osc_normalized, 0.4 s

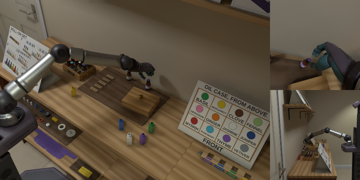R 794 -325 128, 24 -9 -97, 90 -35 26, 29, tips 15 25 124, 24 69 125, 7 69 126, -10 40 66, -21 39 60. Base. Camera -330 -1042 1207, 60 43 -67, 59 -80 2

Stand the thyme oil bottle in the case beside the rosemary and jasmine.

[0.074, -0.002, -0.104, 0.000, 0.000, 0.000, 0.41, 0.000, 0.000, 0.000, 0.000, 0.000, 0.000, 0.000, 0.000, 0.000, 0.000, 0.000, 0.000, 0.000, 0.000, 0.000, 0.000, 0.000, 0.000]
